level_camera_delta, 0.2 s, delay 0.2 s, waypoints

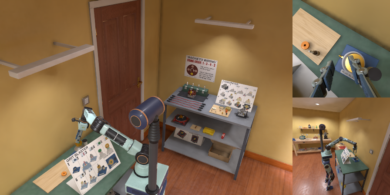R -565 1277 1584, -37 92 -11, -30 -1 95, 37. Base. Camera 2307, 1 48 88, 100 -1 0

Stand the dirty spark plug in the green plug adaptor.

R486512452500489498496 B500500500
